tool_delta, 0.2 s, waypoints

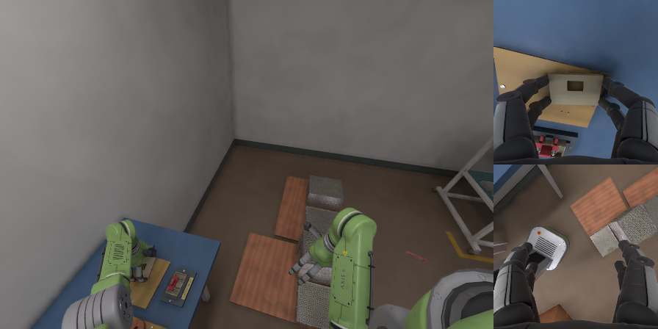R 209 678 296, -20 97 11, 74 7 67, 126, tips 18 -74 147, 18 74 147, -18 74 147, -18 -74 147. L -421 868 359, 0 100 0, 4 0 100, 80, tips 18 47 147, 18 -48 147, -18 -49 147, -18 46 147. Base. Camera 1691, 0 65 76, 100 0 0

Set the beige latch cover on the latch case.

R501500500 L499500490500500501485t500500501i500506500m500506500r500494500 B500500500
